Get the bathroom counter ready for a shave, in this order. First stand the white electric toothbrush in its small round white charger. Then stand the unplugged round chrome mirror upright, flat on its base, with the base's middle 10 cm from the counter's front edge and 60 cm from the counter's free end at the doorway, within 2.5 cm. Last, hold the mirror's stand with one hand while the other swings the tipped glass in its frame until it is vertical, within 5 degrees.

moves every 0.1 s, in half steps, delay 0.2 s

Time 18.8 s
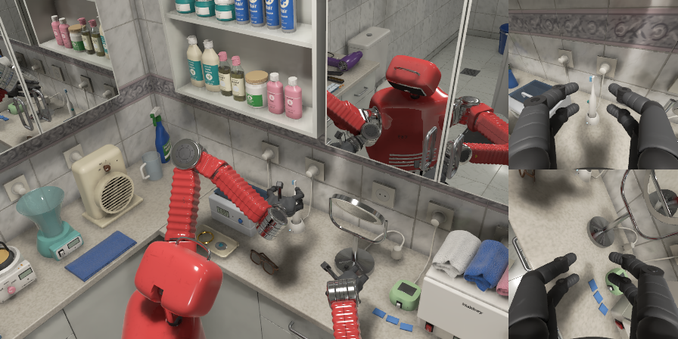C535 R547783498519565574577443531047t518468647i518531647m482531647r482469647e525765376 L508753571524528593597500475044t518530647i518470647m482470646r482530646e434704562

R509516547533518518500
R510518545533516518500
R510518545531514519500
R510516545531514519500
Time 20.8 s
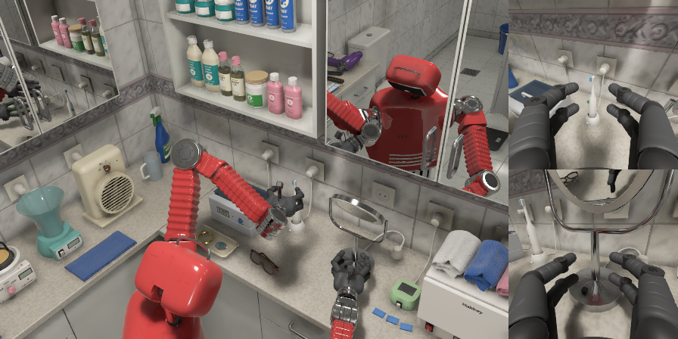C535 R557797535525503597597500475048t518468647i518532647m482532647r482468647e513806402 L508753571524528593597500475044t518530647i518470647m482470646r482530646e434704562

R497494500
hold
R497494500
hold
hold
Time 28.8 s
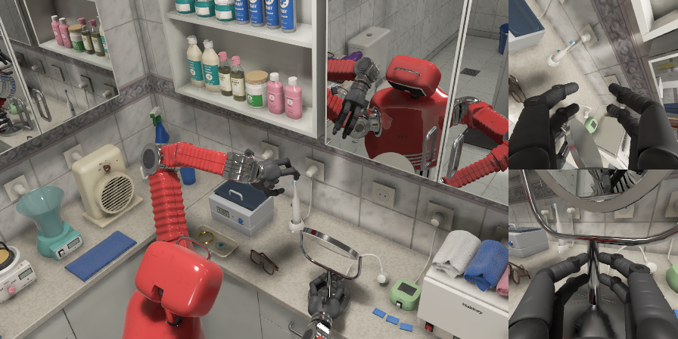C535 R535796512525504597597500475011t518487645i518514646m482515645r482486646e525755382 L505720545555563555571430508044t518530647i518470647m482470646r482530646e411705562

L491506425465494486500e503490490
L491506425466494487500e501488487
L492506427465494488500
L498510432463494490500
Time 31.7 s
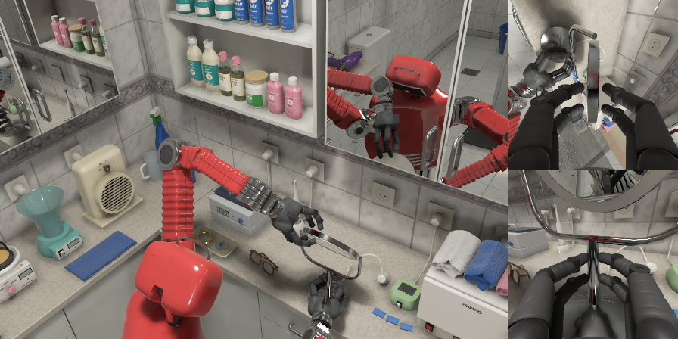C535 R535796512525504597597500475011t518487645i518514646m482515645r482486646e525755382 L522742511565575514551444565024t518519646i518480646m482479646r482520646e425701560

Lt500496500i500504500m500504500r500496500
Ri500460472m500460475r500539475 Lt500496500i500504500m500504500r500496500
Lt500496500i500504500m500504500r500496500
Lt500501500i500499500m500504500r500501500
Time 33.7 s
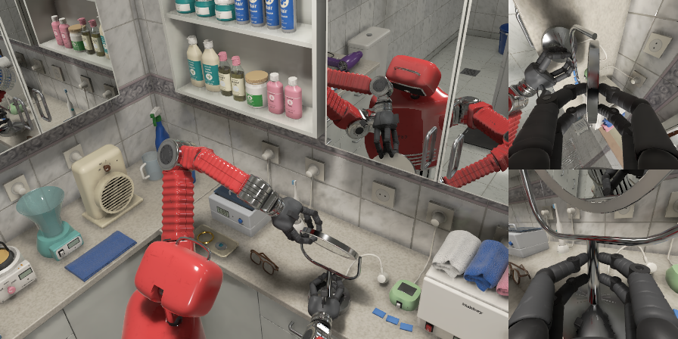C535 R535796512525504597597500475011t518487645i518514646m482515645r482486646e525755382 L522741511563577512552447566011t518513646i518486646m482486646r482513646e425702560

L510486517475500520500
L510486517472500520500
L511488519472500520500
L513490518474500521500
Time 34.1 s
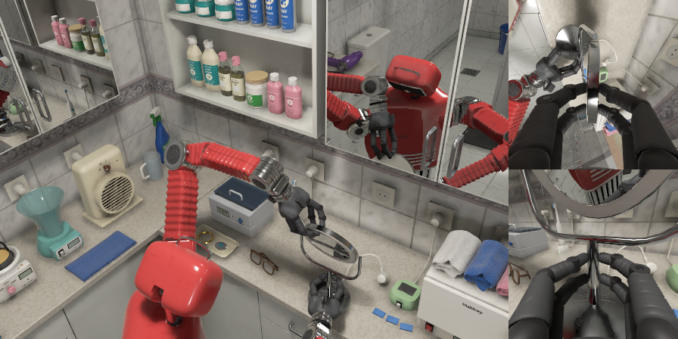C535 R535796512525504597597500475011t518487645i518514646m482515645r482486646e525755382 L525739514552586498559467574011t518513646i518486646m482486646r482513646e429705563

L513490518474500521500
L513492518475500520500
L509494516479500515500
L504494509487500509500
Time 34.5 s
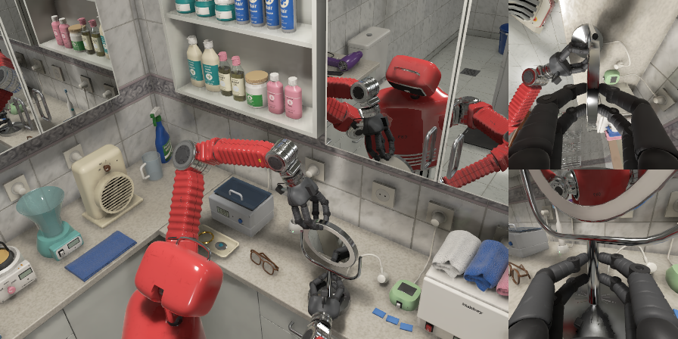C535 R535796512525504597597500475011t518487645i518514646m482515645r482486646e525755383 L527738517538590480562491578011t518513646i518486646m482486646r482513646e435708566

L498496504494500505500
hold
L497496500
hold
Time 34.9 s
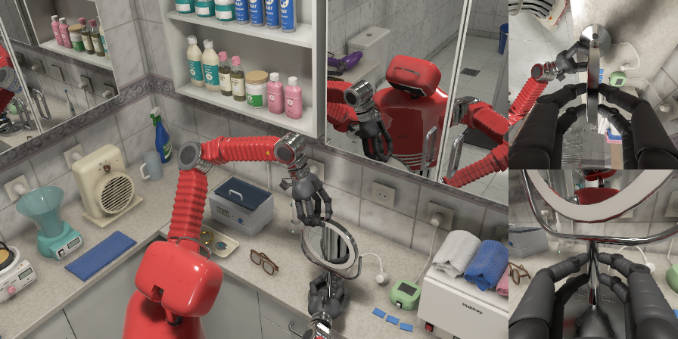C535 R535796512525504597597500475011t518487645i518514646m482515645r482486646e525755383 L529738519532590472562502578011t518513646i518486646m482486646r482513646e438710567

R499498498t500522488i500468481m500468483r500531483 Lt500493497i500512495m500511495r500488495
Rt500508497i500488495m500488496r500511496 Lt500497499i500504499m500504499r500496499
Rt500499500i500500501m500500501r500500501 Lt500501500i500499500m500499500r500501500
Ri500501500m500501500r500499500
R498496501 L497496500t500501500i500499500m500499500
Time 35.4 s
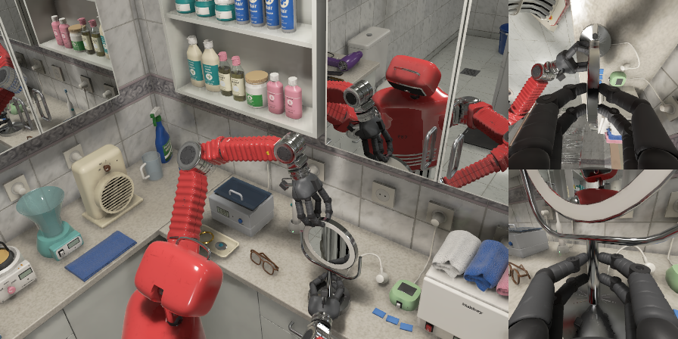C535 R535796512525504597597500475012t518486646i518514646m482515646r482485646e525755382 L529738519532590472562502578012t518514646i518486646m482485646r482514646e438710567

Rt500500499i500500499m500500499 Lr500501500
Rt500498499i500502499m500502499r500499499 Lt500503500i500497500m500497500r500503500
Rt500493500i500507500m500507500r500494500 Lt500506500i500495500m500495500r500507500
Rt500492501i500508501m500508501r500492500 Li500495500m500495500
Rt500495501i500506501m500505501r500494500 Li500496500
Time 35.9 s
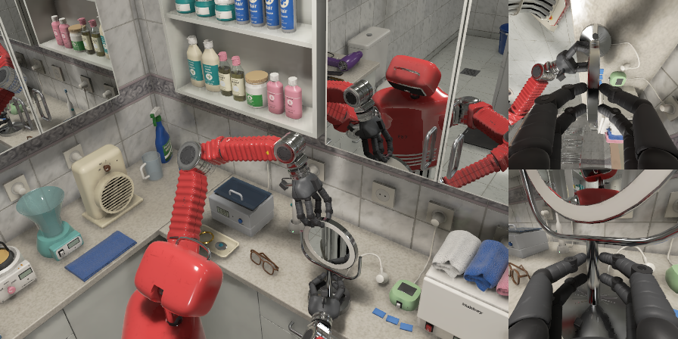C535 R535796512525504597597500475018t518483645i518517646m482518646r482482646e525755382 L528738519532590472562502578018t518517646i518483646m482483646r482517646e438710567

Rr500498500 Lm500498500
Lt500501500
R497498500m500499500
hold
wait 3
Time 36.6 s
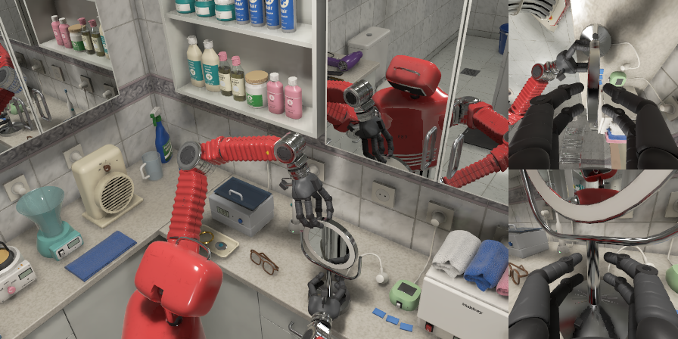C535 R535796512525504597597500475031t518477646i518524647m482523646r482476646e525755382 L528738519532591472562502578028t518522646i518478646m482478646r482522646e438710567

R500498500
L498498501
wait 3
R494494485t500498500i500502500m500502500r500498500 L494486502t500502500i500498500m500497500r500502500
R488488467t500494500i500506500m500506500r500494500 L489472505t500506500i500494500m500494500r500506500
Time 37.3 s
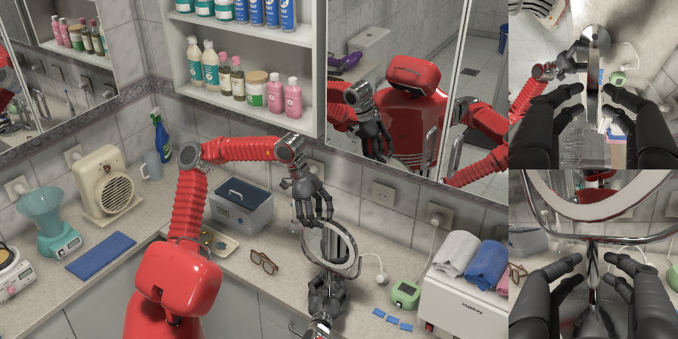C535 R535796512525504597597500475031t518477646i518524647m482523646r482476646e525755382 L529738519532591472562502578028t518522646i518478646m482478646r482522646e438710567

R485482444t500491500i500509500m500509500r500491500e495474452 L483452510t500508500i500492500m500492500r500508500e495496496
R480478431m500508500 L477440516i500493500
R479478426 L477438519m500496500
R480478428 L477440516
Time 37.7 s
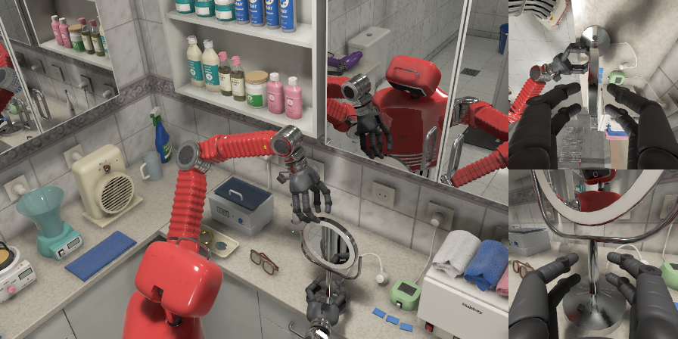C535 R533794504525504597597500475044t518470646i518530647m482529647r482470646e524753377 L526732521532590472562502578040t518528646i518472647m482472646r482528647e437709566

R484482443 L483454510
R488486462 L487468509
R493494483 L492484506
R496496495 L497492502
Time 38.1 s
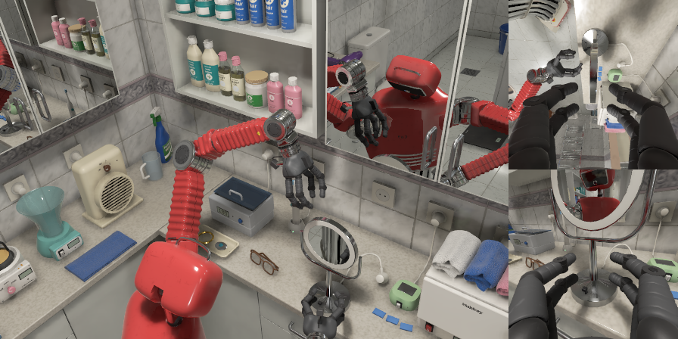C535 R530790490525504597597500475049t518467646i518533647m482533647r482467646e522749363 L522721524532590472562502578045t518530646i518469647m482470646r482530647e435707565

R499498498
hold
hold
hold
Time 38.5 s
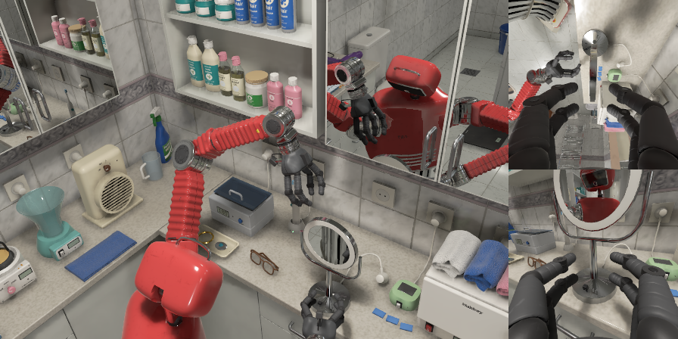C535 R529790489525504597597500475049t518467646i518533647m482533647r482467646e521749360 L522720525532590472562502578045t518530646i518469647m482470646r482530647e435706564

hold
hold
hold
hold
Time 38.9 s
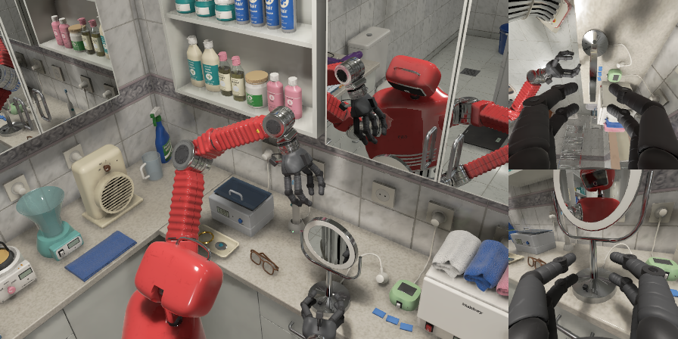C535 R529790489525504597597500475049t518467646i518533647m482533647r482467646e521749360 L522720525532591472562502578045t518530646i518469647m482470646r482530647e435706564

hold
hold
hold
hold
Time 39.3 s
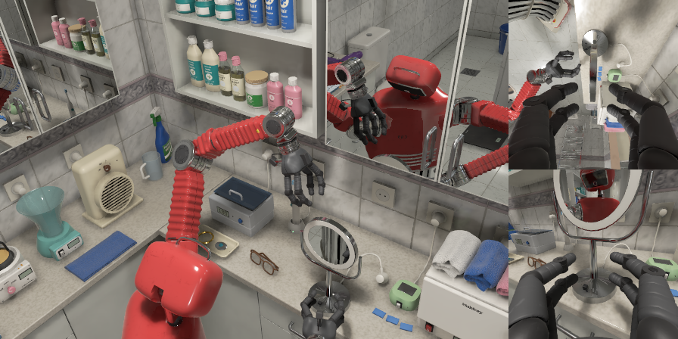C535 R529790489525504597597500475049t518467646i518533647m482533647r482467646e521749360 L522720525532591472562502578045t518530646i518469647m482470646r482530647e435706564

done
